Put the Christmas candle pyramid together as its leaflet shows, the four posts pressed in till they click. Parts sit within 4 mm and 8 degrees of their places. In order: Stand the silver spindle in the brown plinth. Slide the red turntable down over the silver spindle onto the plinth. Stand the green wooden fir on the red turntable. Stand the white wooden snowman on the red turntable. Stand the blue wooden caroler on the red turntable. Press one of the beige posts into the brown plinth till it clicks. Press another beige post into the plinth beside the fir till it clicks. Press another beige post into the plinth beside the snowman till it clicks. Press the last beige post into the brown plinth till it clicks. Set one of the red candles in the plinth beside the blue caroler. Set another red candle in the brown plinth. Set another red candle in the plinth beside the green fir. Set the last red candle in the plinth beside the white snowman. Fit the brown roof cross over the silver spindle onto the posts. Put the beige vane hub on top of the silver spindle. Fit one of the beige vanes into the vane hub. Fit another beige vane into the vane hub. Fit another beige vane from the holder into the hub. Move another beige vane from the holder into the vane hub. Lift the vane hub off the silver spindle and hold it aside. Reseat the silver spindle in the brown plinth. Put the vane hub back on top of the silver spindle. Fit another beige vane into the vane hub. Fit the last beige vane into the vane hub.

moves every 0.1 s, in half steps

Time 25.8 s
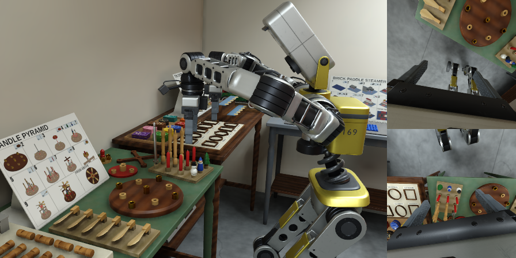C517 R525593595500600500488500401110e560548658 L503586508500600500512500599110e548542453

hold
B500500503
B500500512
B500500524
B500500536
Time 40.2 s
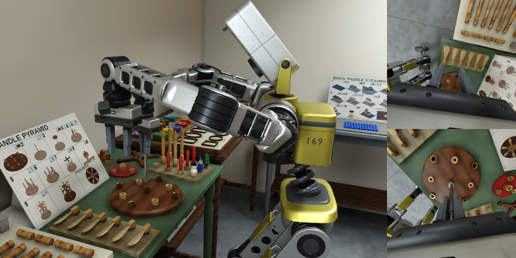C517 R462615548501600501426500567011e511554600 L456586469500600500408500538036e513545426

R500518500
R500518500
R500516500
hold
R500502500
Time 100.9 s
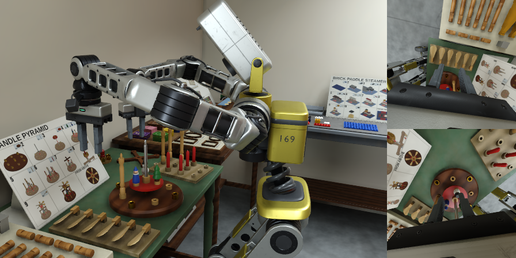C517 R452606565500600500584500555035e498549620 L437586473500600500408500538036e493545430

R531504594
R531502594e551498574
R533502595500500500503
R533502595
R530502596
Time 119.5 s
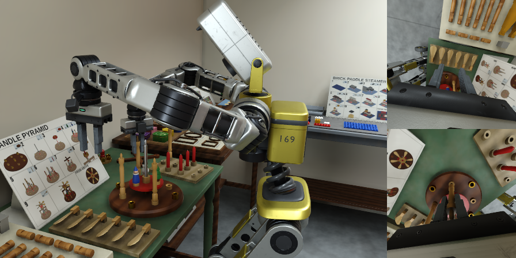C517 R452622568500600500584500555018e498556623 L437586473500600500408500538036e493545430

hold
hold
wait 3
R500506500e500496497
R500514500
R502516501
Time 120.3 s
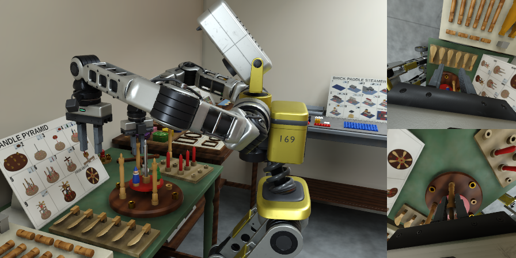C517 R452624568500600500584500555018e498556623 L437586473500600500408500538036e493545430

R502516501
R500518500
R500520500
R500520500
R500518500
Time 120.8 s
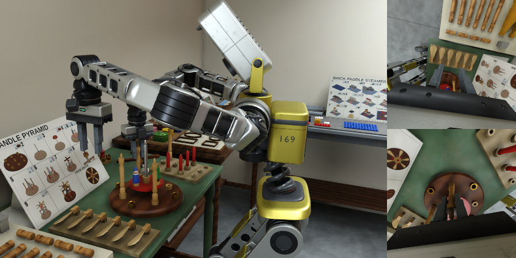C517 R453628568500600500584501555018e497558623 L437586473500600500408500538036e493545430

hold
R502518501
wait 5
R502506501
R502498501
R500496500
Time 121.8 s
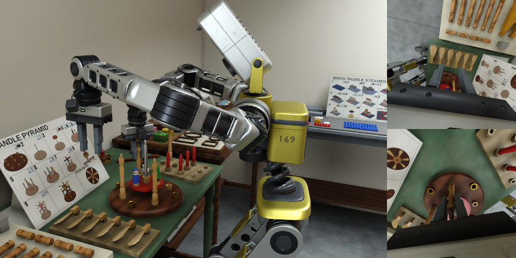C517 R453628568500600500584500555018e497558623 L437586473500600500408500538036e493545430

R500494500
hold
hold
R500496500
R500498500500500500514
R500500500
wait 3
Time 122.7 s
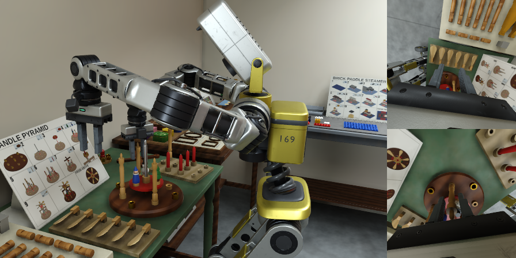C517 R453628568500600500584500555032e497558623 L437586473500600500408500538036e493545430

hold
R500484500
R500462500
R500438500
R502424501
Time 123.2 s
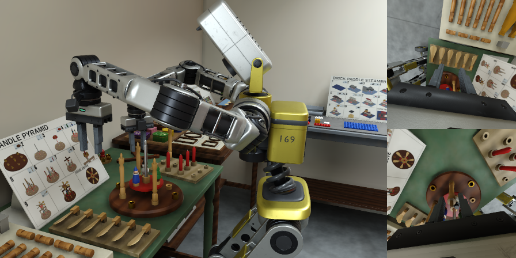C517 R453620568500600500584500555032e498554623 L437586473500600500408500538036e493545430

R502426507
R505442516
R512464537
R522484557501500498503
R529496577
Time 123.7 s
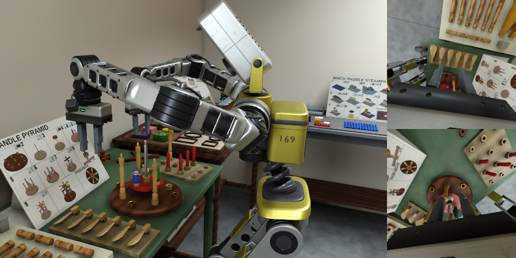C517 R456606578500600500584500555035e504549629 L437586473500600500408500538036e493545430

R534502591
R536504598e564502571
R536504598
R536504598500500500500
R536504598500500500503
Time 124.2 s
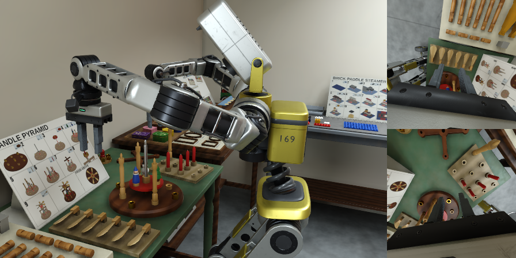C517 R466607605500600500584500555036e521551648 L437586473500600500408500538036e493545430

R538502599
R536502598
R534504597
R534506591
R529510577
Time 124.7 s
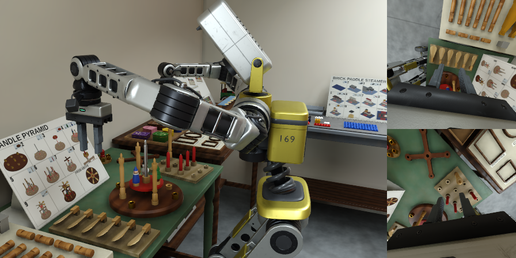C517 R476608631500600499584500555038e541558660 L437586473500600500408500538036e493545430

R521516559
R512522534
R506524515
R502516504
hold
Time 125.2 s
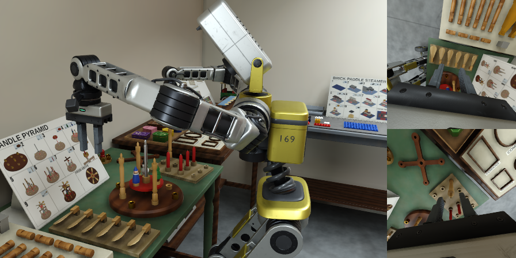C517 R479613638500600500584500555038e547562662 L437586473500600500408500538036e493545430

hold
hold
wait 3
R498512499e498496499
R498526499
R500540500
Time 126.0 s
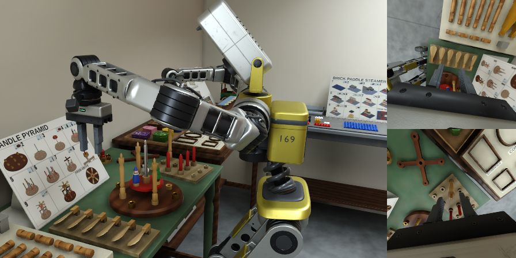C517 R478616638500600500584500555038e546561662 L437586473500600500408500538036e493545430

R500552500500502500500
R500554500
R500550500
R500538500
R500524500
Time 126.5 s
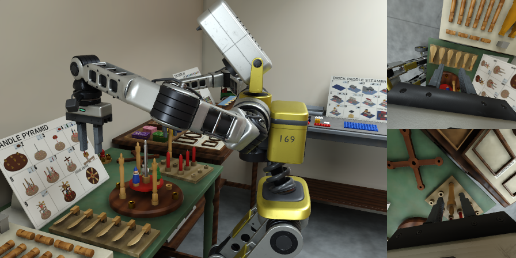C517 R478629638500600500584500554038e545565662 L437586473500600500408500538036e493545430

R500512500
hold
hold
R500500500500500500462
hold
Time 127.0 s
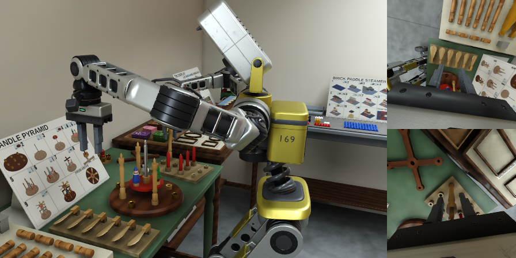C517 R478631638500600500584500554034e545566662 L437586473500600500408500538036e493545430

hold
hold
hold
hold
R500482500
R500462500
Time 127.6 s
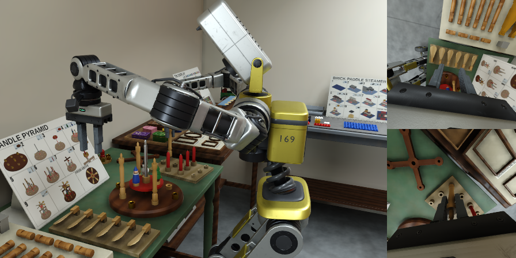C517 R478628638500600500584500554018e545565662 L437586473500600500408500538036e493545430

R498446496
R497442490e500478497
R495444481e494474495
R493454470
R489466459
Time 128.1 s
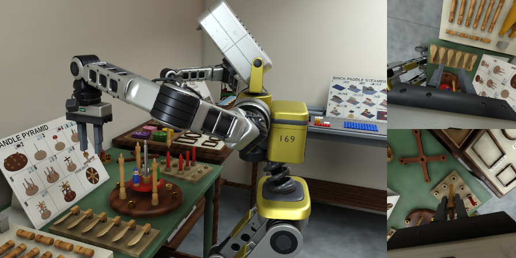C517 R477614632500600500584500554018e544560661 L437586473500600500408500538036e493544430

R486476452
R483490439
R480498427
R480504414
R482508405
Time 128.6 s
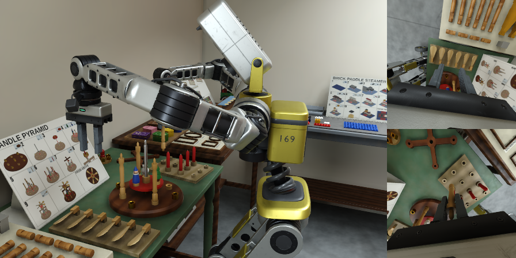C517 R472612613500600500584499554018e532556656 L437586473500600500408500538036e493544430

R487510402e441480462
R494508402
R504506402
R513508404
R520510405
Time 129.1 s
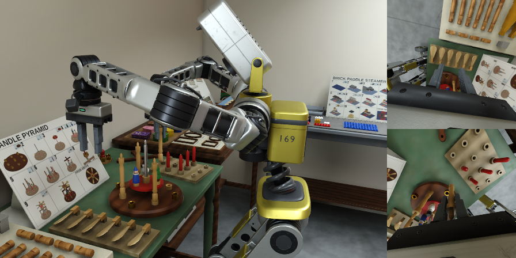C517 R473615585500600500584500554018e516552644 L437586473500600500408500538036e493544430

R527510402
R531508403
R533508407e458484440
R530514422
R522520441
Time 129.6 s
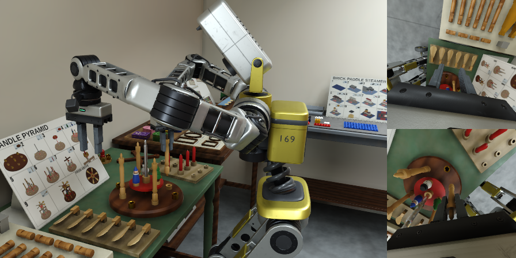C517 R481618561500600500584500554018e504549629 L437586473500600500408500538036e493544430

R512524464
R505526484
R501516496
hold
hold
hold
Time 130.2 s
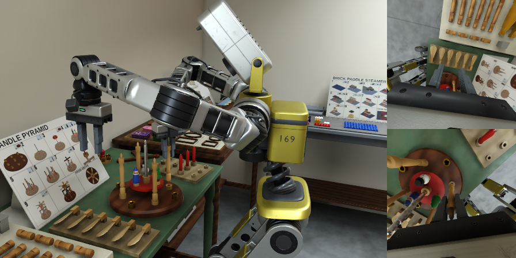C517 R482622558500600500584500554018e501550625 L437586473500600500408500538036e493545430

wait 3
R502506501
R502514501499498502500
R502516501
R500516500
R500518500
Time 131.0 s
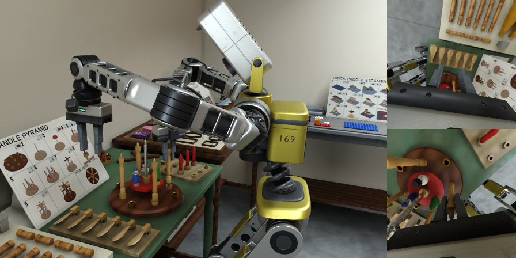C517 R482625558500600499584501555018e500552626 L437586473500600500408500538036e493545430

R500520500502500501500
R500518500
R500516500
R500518500
hold
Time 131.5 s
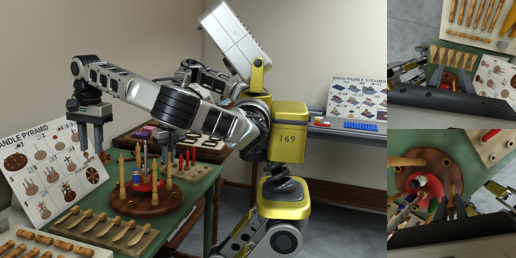C517 R482628558499600500584501555018e500553625 L437586473500600500408500538036e493544430

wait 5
R499504502
R499498502
R500496500
hold
hold
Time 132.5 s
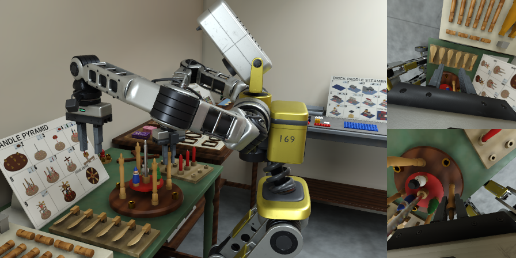C517 R482628558499600500584501555018e500553625 L437586473500600500408500538036e493545430

R500498500
R500500500500500500514
hold
hold
hold
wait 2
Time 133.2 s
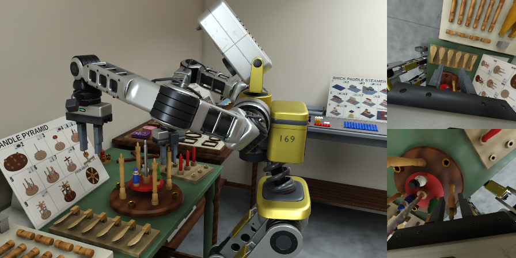C517 R482628558499600500584501555032e500553625 L437586473500600500408500538036e493544430

R500484500
R500466500
R500444500
R499428502
R501428506
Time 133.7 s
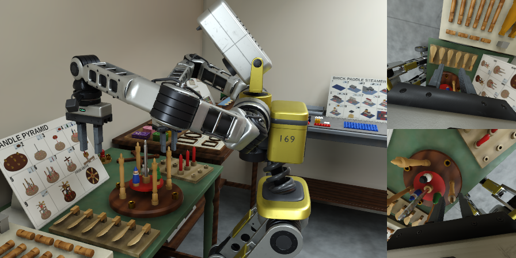C517 R482616558499600500584501555032e502548626 L437586473500600500408500538036e493545430

R504442511498502499500
R508472526495506496500
R512500544494508495500
R515524562494512495500e541518562
R519538577492514494500
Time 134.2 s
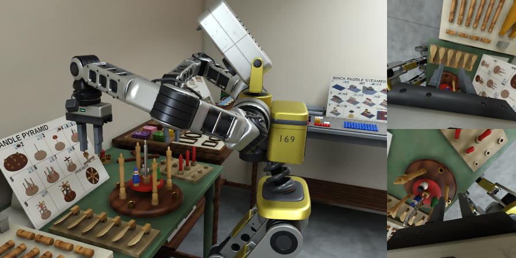C517 R485611568502600496587501549032e510547637 L437586473500600500408500538036e493545430

R520544583489516494500
R521546584488516493503
R521544584489516494500
R519542580489514494500
R516542565491512496500
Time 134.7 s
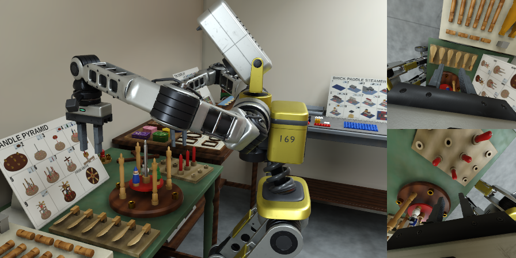C517 R491624593506598482594500535035e531560656 L437586473500600500408500538036e493545430

R511542548494510498500
R507536528
R504528511500502500500
R500516503
hold
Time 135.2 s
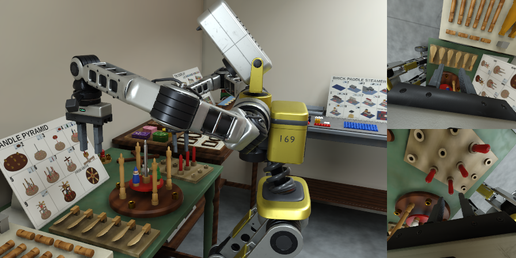C517 R492632598506598480595501531035e538566660 L437586473500600500408500538036e493545430

hold
hold
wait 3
R500514497e494498498
R501532496500500497500e488500496
R501548498e486512495
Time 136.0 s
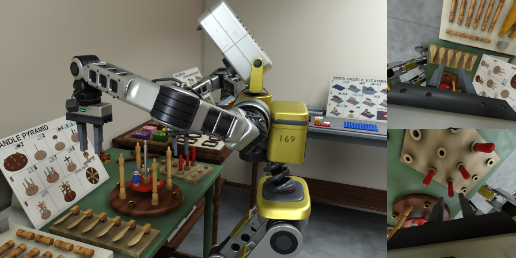C517 R492637597507598480595499531035e536566660 L437586473500600500408500538036e493545430

R500554500
R500544500
R500530500
R500516500
hold
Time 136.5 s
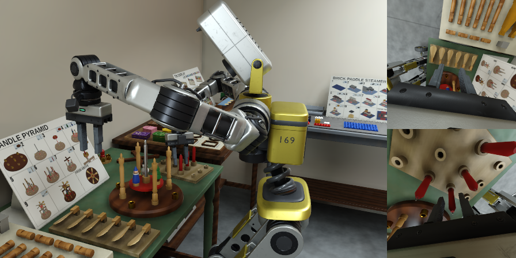C517 R492646597507598480595499531035e534569659 L437586473500600500408500538036e493545430

hold
R500500500500500500465
hold
hold
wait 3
R500482500
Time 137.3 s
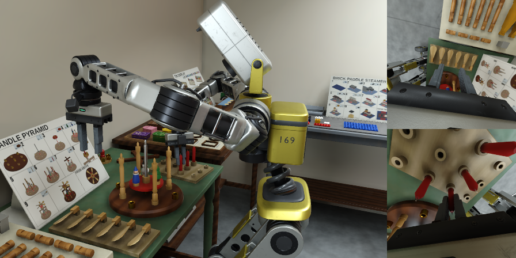C517 R492646597507598480595499531013e534569659 L437586473500600500408500538036e493545430

R500462500
R501442498
R501428496
R500428490
R502436481
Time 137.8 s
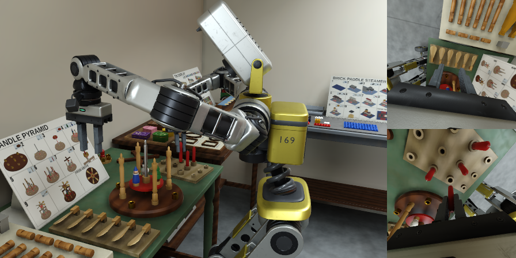C517 R492630596507598480595500531013e537564659 L437586473500600500408500538036e493545430

R502444471
R502450461e477470487
R503458450e466464479
R503466440
R503470427
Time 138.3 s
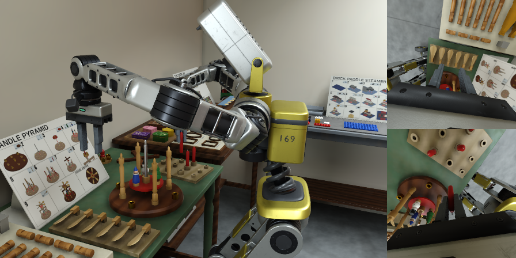C517 R493617584507598481595499531013e529556655 L437586473500600500408500538036e493544430

R503472417
R503476414
R500478417
R494478422
R487478427
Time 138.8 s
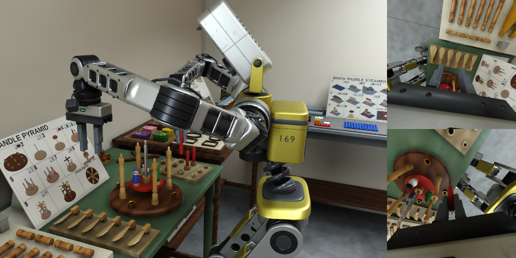C517 R493610562507598481595499531013e513548640 L437586473500600500408500538036e493544430

R479478429
R471480433
R465478438
R459478441
R453478444
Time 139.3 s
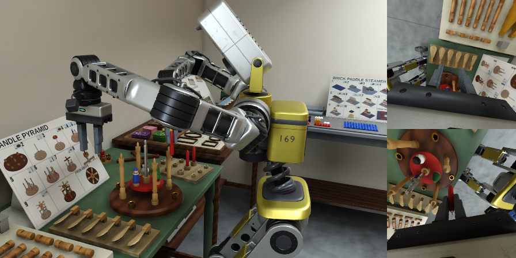C517 R484604543507598481595499531013e502544623 L437586473500600500408500538036e493544430

R444480448
R433478449
R428478450
R432482453
R440488459
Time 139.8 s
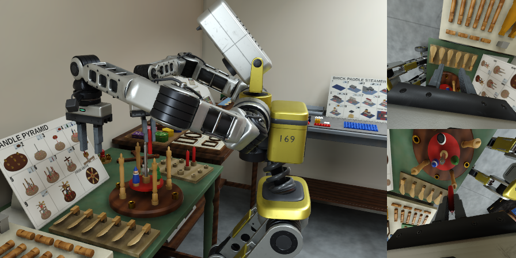C517 R467598529508598480595499531013e495545604 L437586473500600500408500538036e493544430

R447500467
R453512472
R464528478
R473538482
R481550488
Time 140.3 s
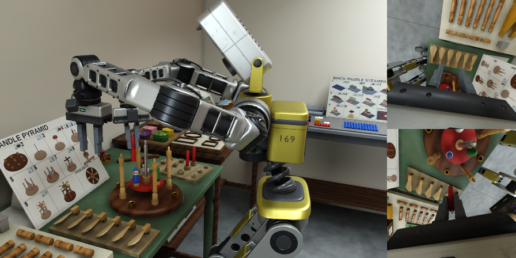C517 R456601522507598480595499531013e491550592 L437586473500600500408500538036e493544430

R488560493
R494566495
R498566499
R500566500
R500566500
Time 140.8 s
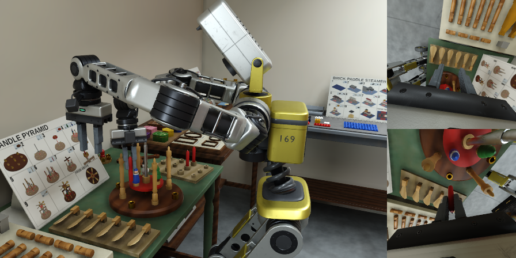C517 R454619521507598480595499531013e489559591 L437586473500600500408500538036e493544430

R502566501
R502562501
R500550500
R500534500
R500516500
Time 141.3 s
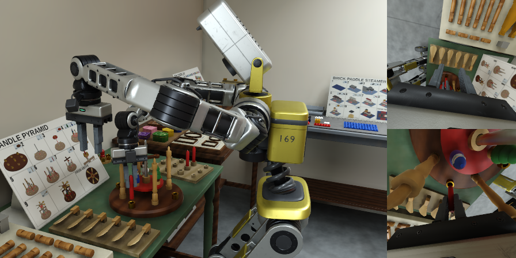C517 R454635521507598480595499531013e488567591 L437586473500600500408500538036e493545430

R500504500
hold
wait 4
R500506500
R500512500
R500514500500500503500
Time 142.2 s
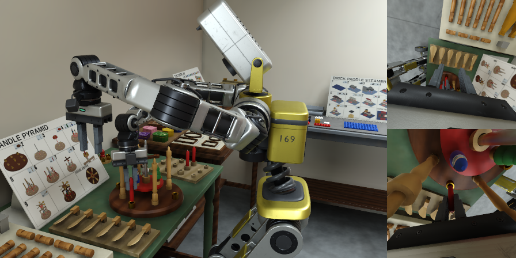C517 R454637521507598480595499531013e488568591 L437586473500600500408500538036e493545430

R500514500
R500516500
R500518500
R500518500
R500514500
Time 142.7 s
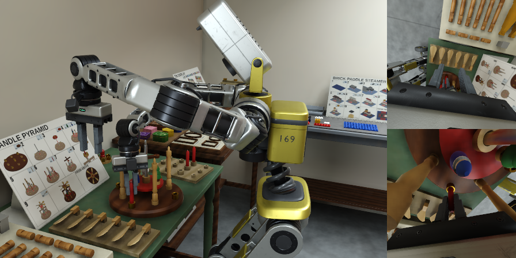C517 R454642521506598480595501531013e488570590 L437586473500600500408500538036e493545430

R500508500
hold
hold
R500502500500500500514
hold
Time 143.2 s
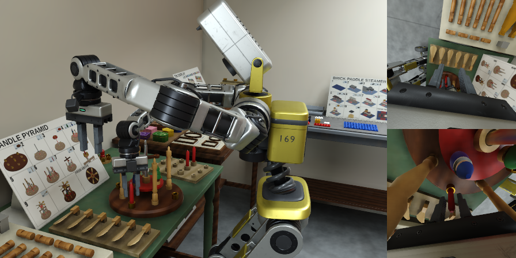C517 R454643521506598480595501531027e488570590 L437586473500600500408500538036e493545430

hold
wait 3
R500482500
R500460500
R500436500
R500416500
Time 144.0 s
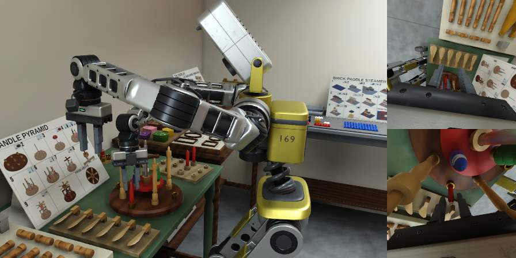C517 R454635521506598480595501531027e488566591 L437586473500600500408500538036e493545430

R500406500
R500404500
R500406500
R500414503
R501428508501500498500
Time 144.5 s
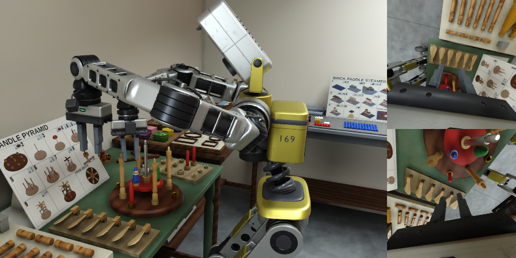C517 R454609521506598480595501531027e491553592 L437586473500600500408500538036e493545430

R503440515
R508454526502498501500
R512466534502496501500
R513478545503496500500
R516490555504494501500
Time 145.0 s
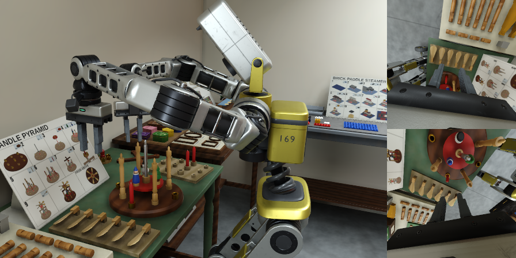C517 R456597529506598482594500533027e493547599 L437586473500600500408500538036e493545430

R521502569504494501500
R524512581506494502503
R525520592506492502500
R528522599507490500500
R529522603507490500500e539500580
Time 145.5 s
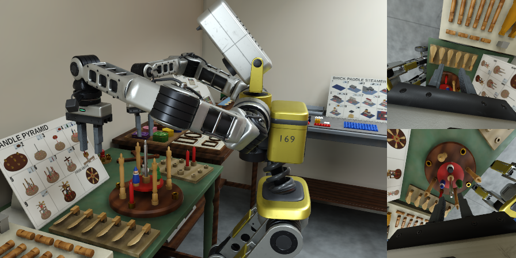C517 R463600552505599488592501540030e499546620 L437586473500600500408500538036e493545430

R531522601508492503500
R529522600508492503500
R528524602508490503503
R529524600506490502500
R529522597507492500500
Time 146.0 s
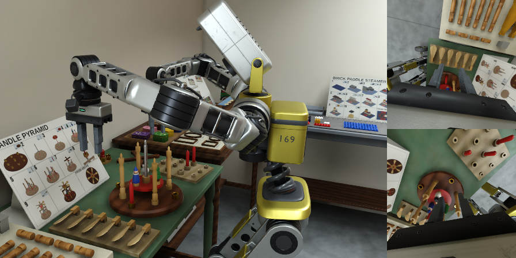C517 R471607581502600494588501548033e514549641 L437586473500600500408500538036e493545430

R524522587507492500500
R520524573506494502500
R517530561505496504500
R516536552503496502500
R511544541503496500500
